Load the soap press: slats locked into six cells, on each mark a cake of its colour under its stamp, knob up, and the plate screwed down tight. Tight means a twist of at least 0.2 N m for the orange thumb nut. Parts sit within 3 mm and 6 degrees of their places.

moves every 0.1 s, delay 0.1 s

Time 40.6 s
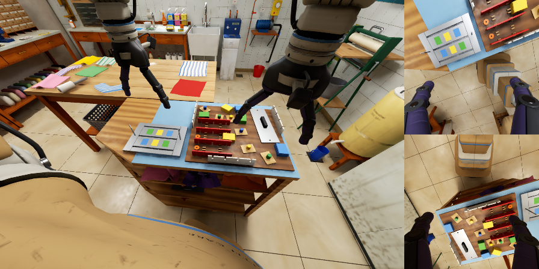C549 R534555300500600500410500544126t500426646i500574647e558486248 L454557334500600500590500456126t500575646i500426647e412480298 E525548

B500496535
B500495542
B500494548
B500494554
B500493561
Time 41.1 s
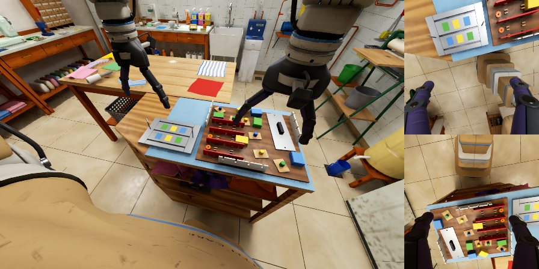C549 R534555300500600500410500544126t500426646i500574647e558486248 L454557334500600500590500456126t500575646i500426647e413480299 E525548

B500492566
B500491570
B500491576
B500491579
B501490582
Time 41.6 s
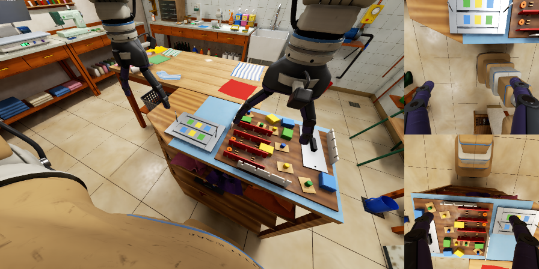C549 R534555300500600500410500544126t500426646i500574647e558486249 L454557334500600500590500456126t500575646i500426647e411480297 E525548

B501490583
B500490585
B500489588
B500489590
B500490588
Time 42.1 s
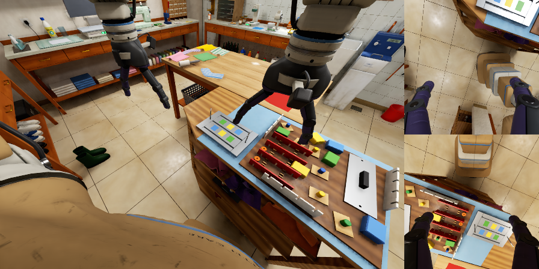C549 R534555300500600500410500544126t500426646i500574647e558486247 L454557334500600500590500456126t500575646i500426647e413480300 E525548

B501490588
B501489586
B500489586
B500490583
B500491580
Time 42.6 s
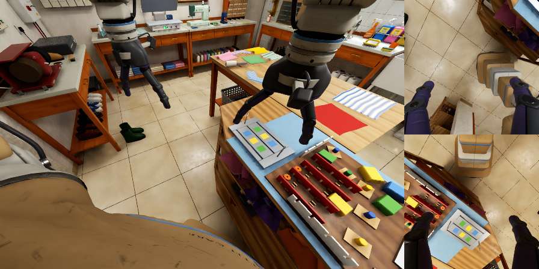C549 R534555300500600500410500544126t500426646i500574647e558486247 L454557334500600500590500456126t500575646i500426647e413480300 E525548

B500491577
B500491574
B501491568
B500492564
B500493558
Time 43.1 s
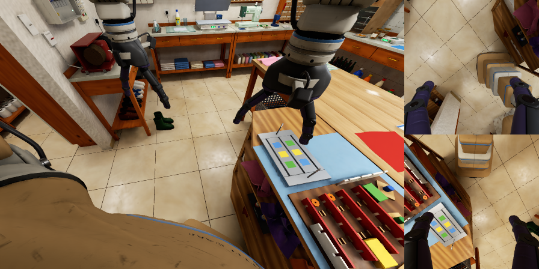C549 R534555300500600500410500544126t500426646i500574647e558486248 L454557334500600500590500456126t500575646i500426647e413480300 E525548

B500494552
B500495546
B500495541
B500496533
B500497526
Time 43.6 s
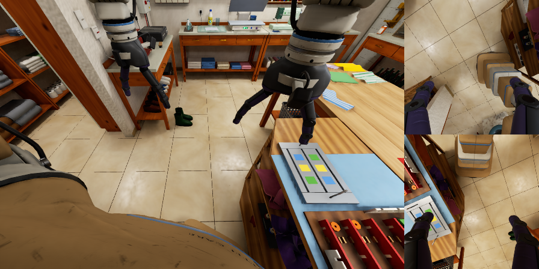C549 R534555300500600500410500544126t500426646i500574647e558486248 L454557335500600500590500456126t500575646i500426647e412480298 E525548

B500498519
B500498512
hold
hold
hold
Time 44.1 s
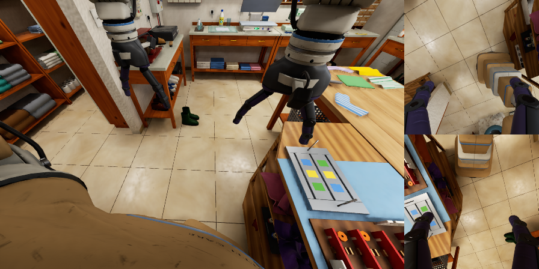C549 R534555300500600500410500544126t500426646i500574647e558486249 L454557335500600500590500456126t500575646i500426647e411480297 E525548

hold
E498500
E484500
E459501
E427502
E395502
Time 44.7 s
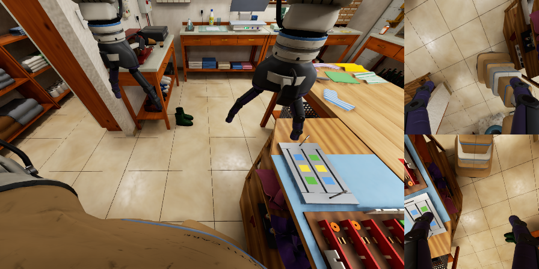C549 R527555303500600500407500536126t500426646i500574647e556486254 L445557330500600500593500464126t500575646i500426647e406480290 E520548

E368503
E348503
E337503
E335503
E345503
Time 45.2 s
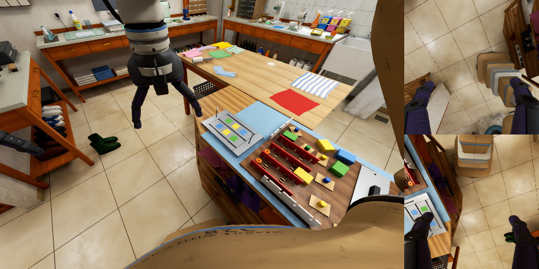C549 R469555306500600500406500465126t500426646i500574647e523486288 L389556272500600500594500535126t500575646i500426647e387480215 E479549

E362503
E387502
E419502
hold
hold
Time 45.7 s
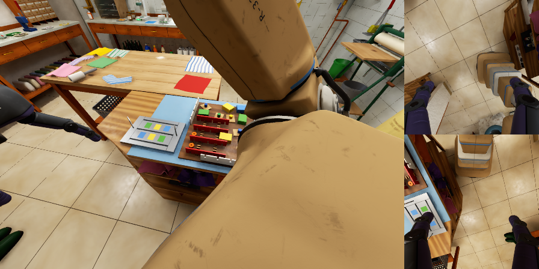C550 R428554275500600500445500416126t500426646i500574647e482485292 L384556200500600500555500584126t500575646i500426647e415479153 E443550

hold
hold
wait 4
R502499501499500500500
R503500503497500499500
R504502505494500498500
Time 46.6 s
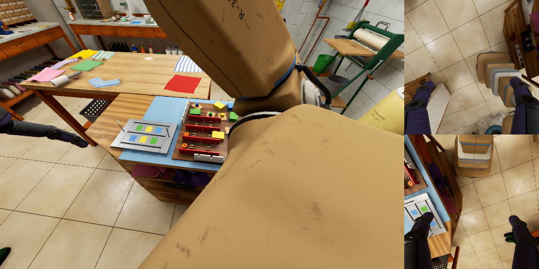C550 R426554272500600500449500414126t500426646i500574647e479485292 L385556195500600500551500586126t500575646i500426647e419479150 E440550

R504504507491500497500
R504505509489501497500
R505506511486501496500
R506508514484501495500
R507510518482502495500
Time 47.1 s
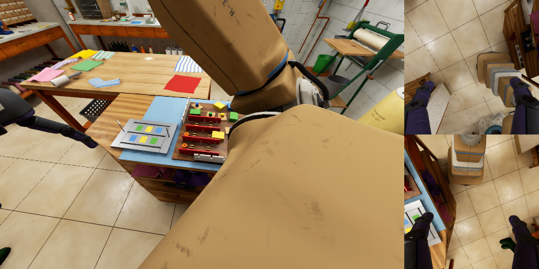C550 R427557275505598483448488415126t500426646i500574647e478489304 L385556195500600500551500586126t500575646i500426647e419479150 E440550

R509512521480504495500
R511515525477505495500
R513518528476506495500
R515522532476507496500
R519526535477509496500e522549551
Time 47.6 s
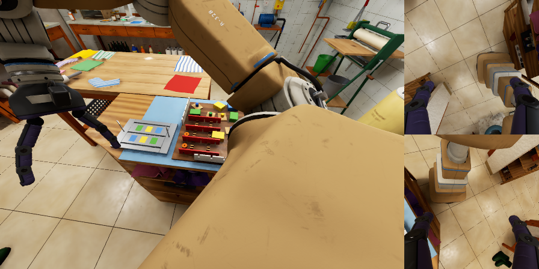C550 R431564285511584447440463429126t500426646i500574647e481503330 L385556195500600500551500586126t500575646i500426647e419479149 E440550

R524530538476511496500e530554549
R529533541477513496500e538554545
R535535542479515497500e548551537
R542537542481517497500e557548530
R550539542483519496500e565544523
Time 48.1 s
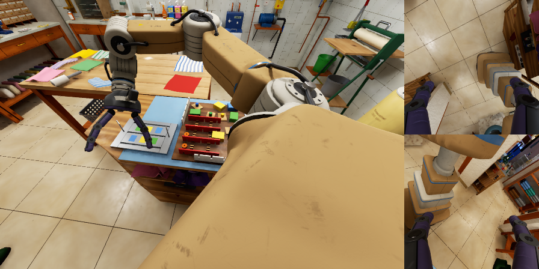C550 R443579304500556417426444462126t500426646i500574647e500529354 L385556195500600500551500586126t500575646i500426647e419479148 E440550

R556538541486520496500e569535514
R563536539489520495500e570524506
R569533536493521494500e574515498
R572526530496520493500e571503492
R577521528499519492500e567493486
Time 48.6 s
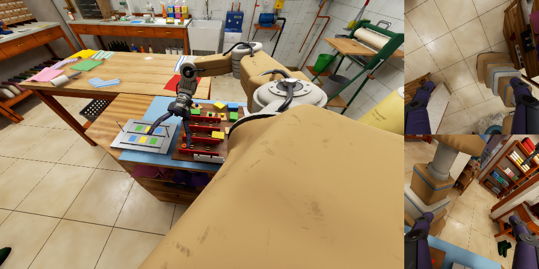C550 R471598325472536411416445504126t500426646i500574647e537545360 L385556195500600500551500586126t500575646i500426647e418479148 E440550

R579513523502517492500e561483482
R576505518504515491500e553475479
R576499516506514490500e545466476
R572495516509512488500e535462476
R572496523514512487500e528460475
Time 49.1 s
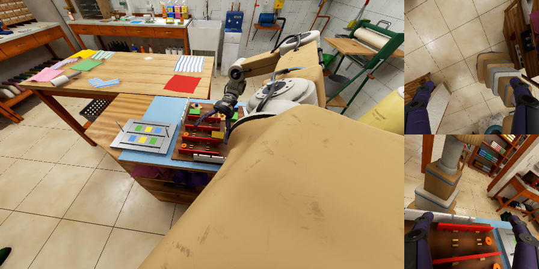C550 R511605338452545425415457529126t500426646i500574647e568535350 L385556195500600500551500586126t500575646i500426647e418479149 E440550

R582501538521513483500e519458476
R595503555528512478500e510458479
R605498563532509474500
R603488559531505473500
R595479552529500475500
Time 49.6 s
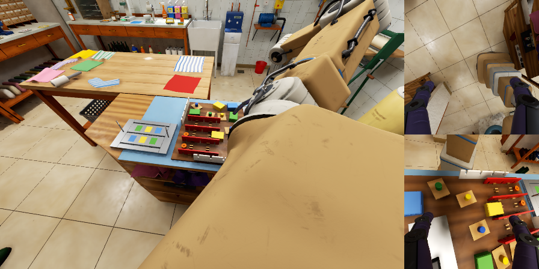C550 R556606361460583461410473535126t500426646i500574647e577514338 L384556195500600500551500586126t500575646i500426647e417479149 E440550

R581475542525494477500
R564476533519491480500
R546480524514492485500
R529487515509494490500
R514493507505497494500
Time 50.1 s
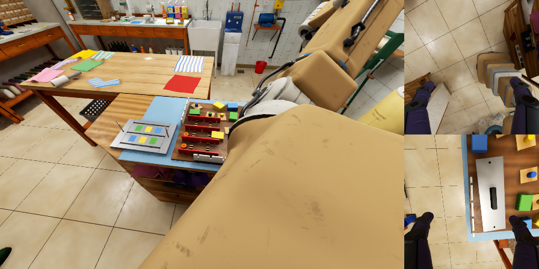C550 R596595382495600496402496520126t500426646i500574647e576504334 L384556195500600500551500586126t500575646i500426647e417479149 E440550

R505497502
hold
hold
hold
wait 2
R500498498
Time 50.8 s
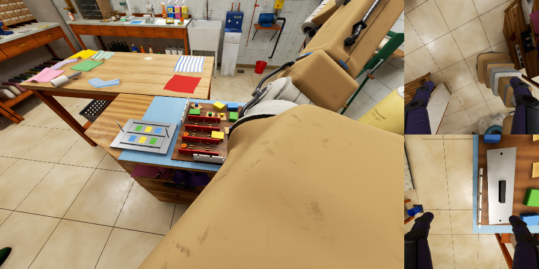C550 R599594384500600500402500518126t500426646i500574647e576504334 L384556195500600500551500586126t500575646i500426647e417479149 E440550

hold
R500498498
R500498498
hold
R500499498t500504500i500496500
R500504498t500512500i500488500
R501512498t500512500
R501523499500499500500t500510500i500489500
R500532499t500507500i500489500
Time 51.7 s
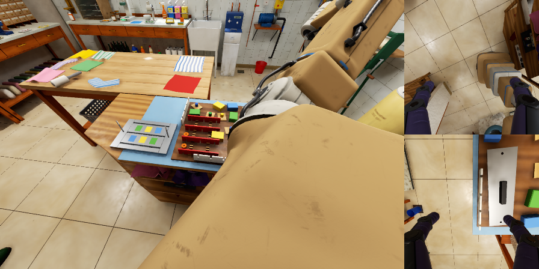C550 R599597384500600500402500518109t500437646i500562647e576505334 L384556195500600500551500586126t500575646i500426647e417479149 E440550

R500535499501500500500t500505500i500489500
R500535498t500505500i500489500
R500529498t500506500i500489500
R500520498t500507500i500489500
R501510499t500508500i500489500
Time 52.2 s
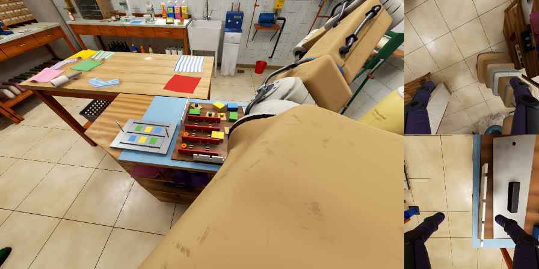C550 R599614384500600500401500517084t500446646i500547647e579515337 L384556195500600500551500586126t500575646i500426647e417479149 E440550

Rt500508500i500489500
Rt500508500i500488500
Rt500508500i500488500
R500498498t500508500i500487500
Rt500511500i500487500
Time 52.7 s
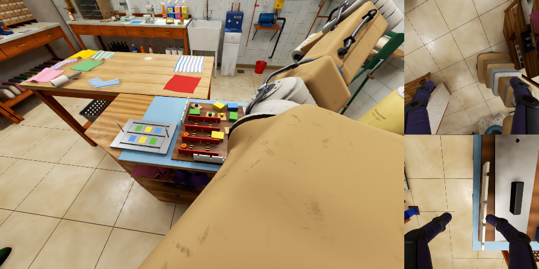C550 R599616384500600500401500517056t500458646i500531647e580517337 L384556195500600500551500586126t500575646i500426647e417479149 E440550

Rt500512500i500488500
Rt500512499i500494499
R500499499t500513499i500496499
R499504501500499500500t500507499i500498499
R498510502500498500500t500504499i500490497
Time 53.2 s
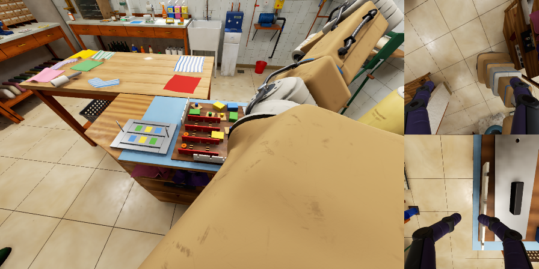C550 R599617384500600500401500517024t500477646i500518646e579517338 L384556195500600500551500586126t500575646i500426647e417479149 E440550

R497518503500497500500t500502500i500499500
R497523503500497500500t500504501
R497522502t500503501
R499515500t500501500i500499500
R500506499t500508497i500488496
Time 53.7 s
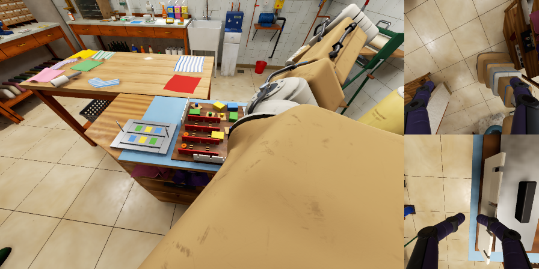C550 R598627386500600500401500513019t500481646i500516646e578524341 L384556195500600500551500586126t500575646i500426647e417479149 E440550

Rt500502500i500501501
Ri500503501
hold
hold
R501494498
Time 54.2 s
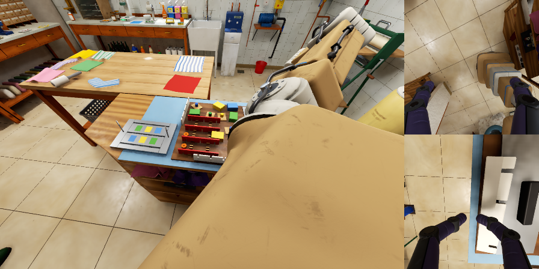C550 R598628386500600500401500513016t500483646i500516646e578525341 L384556195500600500551500586126t500575646i500426647e417479149 E440550

R500488498
R500479498
R500474498
R500475499
R499482499
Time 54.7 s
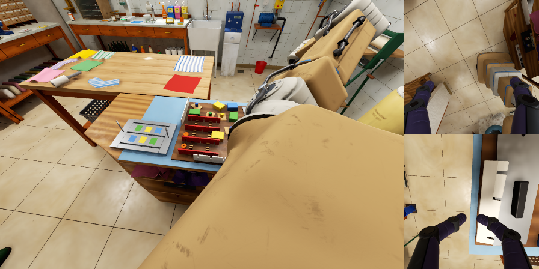C550 R598620386500600500401500513017t500483646i500516646e579520339 L384556195500600500551500586126t500575646i500426647e417479149 E440550

R500491499
hold
hold
R500498498
R500498498
R502503495
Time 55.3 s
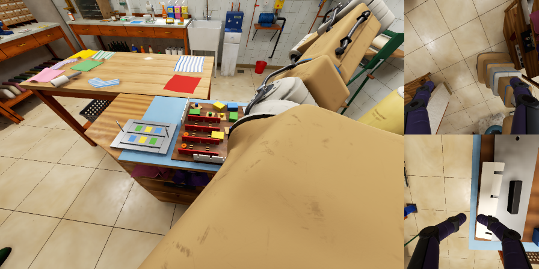C550 R598617386500600500401500513017t500483646i500516646e578518339 L384556195500600500551500586126t500575646i500426647e417479149 E440550

R503510492
R503518492
R503522492
R502520494
R501514497
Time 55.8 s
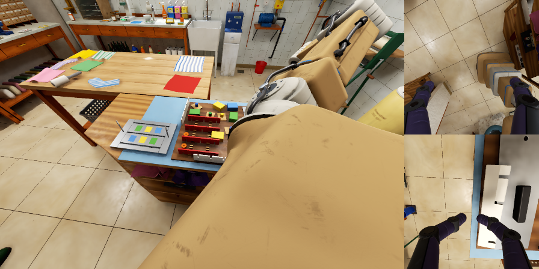C550 R599624383500600500401500513017t500483646i500516646e580521339 L384556195500600500551500586126t500575646i500426647e417479149 E440550

R500507499
hold
hold
R501498498
R501497498
R500494498
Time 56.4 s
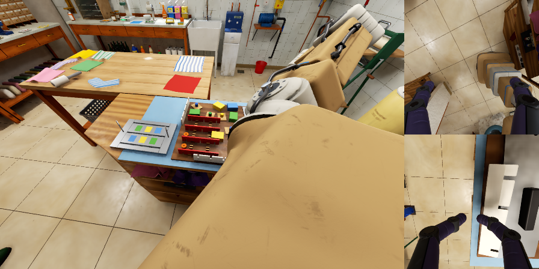C550 R599628383500600500401500513017t500483646i500516646e580524339 L384556195500600500551500586126t500575646i500426647e417479149 E440550

R500488499
R500480499
R500474498
R500476498
R500482499
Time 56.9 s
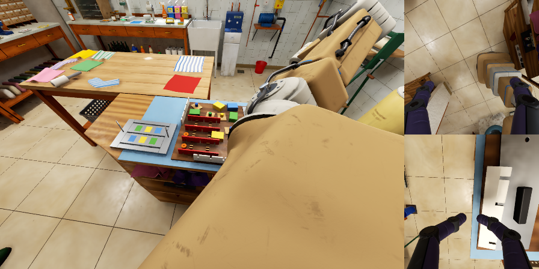C550 R599621383500600500401500513017t500483646i500516646e580519337 L384556195500600500551500586126t500575646i500426647e417479149 E440550

R500490499
hold
hold
hold
R498504495
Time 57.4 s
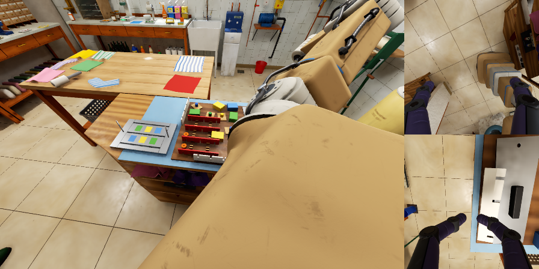C550 R599617383500600500401500513017t500483646i500516646e580516337 L384556195500600500551500586126t500575646i500426647e417479149 E440550

R497511492
R496519490
R497523491
R498520494
R499514497
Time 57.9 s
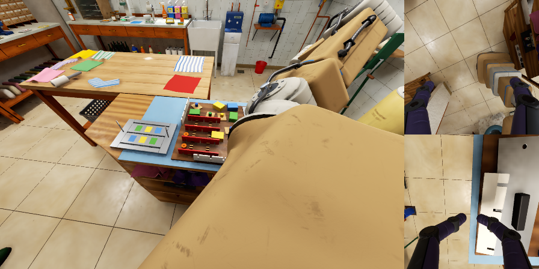C550 R597625380500600500401500513017t500483646i500516646e581519336 L384556195500600500551500586126t500575646i500426647e417479149 E440550

R500506498
hold
hold
hold
Rt500505500i500495500
hold
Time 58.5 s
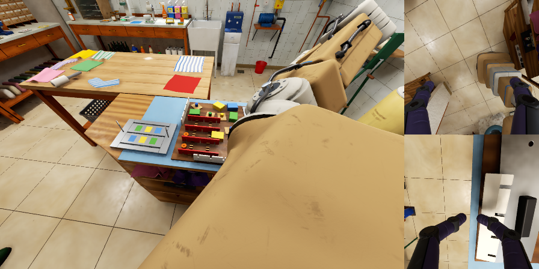C550 R597628380500600500401500513017t500483646i500516646e581522337 L384556195500600500551500586126t500575646i500426647e417479149 E440550

Rt500505500
Rt500505500i500495500
Rt500505500i500495500
Rt500505500i500495500
Rt500505500i500495500
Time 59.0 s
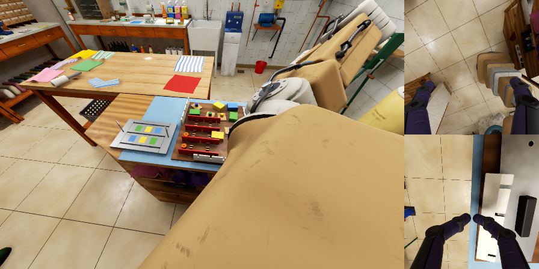C550 R597628380500600500401500513000t500492646i500508647e581522337 L384556195500600500551500586126t500575646i500426647e417479149 E440550

Rt500502499i500498499
R500495499t500507496i500489495
R500489499t500514493i500480490
R498479498500499500500t500518491i500474486
R495468497500498500500
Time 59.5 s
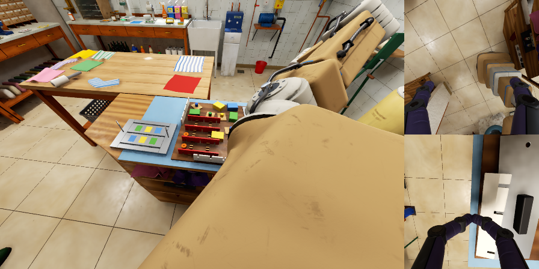C550 R597626380500600500401500513000t500495645i500506646e581520337 L384556195500600500551500586126t500575646i500426647e417479149 E440550

R488460497500495500500
R481459497500492501500
R472464497500489501500
R462468496500485500500
R454474494499482500500
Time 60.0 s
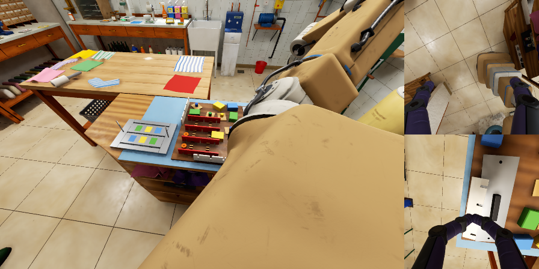C550 R587607379500600501400500499000t500495645i500506646e580507331 L384556195500600500551500586126t500575646i500426647e417479149 E440550

R449482494499480501500
R445489494499478501500
R445494494500478501500
R444497493500478501500
R445498493500478501500
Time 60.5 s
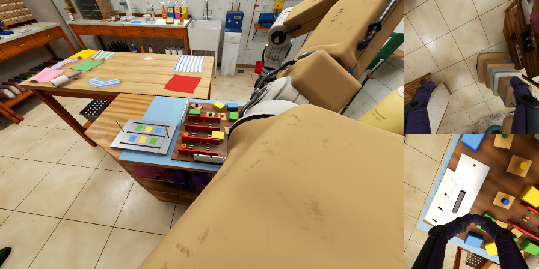C550 R557601377500600500409501460000t500495645i500506646e573498333 L384556195500600500551500586126t500575646i500426647e417479149 E440550

R443499494499477501500
R443499494499477500500
R443499493500478500500
R445498493500478501500
R444498494500477501500
